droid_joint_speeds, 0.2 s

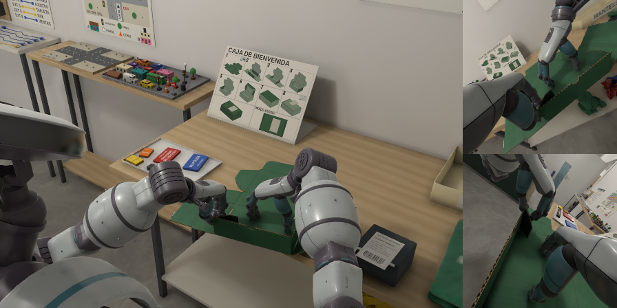R joints 90 25 -51 78 85 -81 -53, 809 -29 22, 2 1 -100, -4 100 1, 88, tips 19 2 153, 29 113 155, 6 108 154. L joints 62 24 -34 124 9 -99 44, 696 81 48, 13 -1 -99, -99 -6 -13, 0, tips 16 -55 149, 29 -65 152, 6 -70 153. Torso joints 366. Base. Camera -97 -578 898, 68 51 -52, 60 -80 -1

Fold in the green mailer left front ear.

[0.00, 0.00, 0.00, 0.01, 0.00, 0.00, 0.00, 0.41, 0.000, 0.019, 0.000, 0.000, -0.008, 0.001, 0.000, 0.000, 0.000, 0.02, 0.01, 0.10, -0.02, 0.16, -0.02, -0.04, 1.00, -0.031, 0.017, 0.007, 0.000, -0.014, 0.007, 0.000, -0.007, -0.001, 0.000, 0.000, 0.000, 0.00]
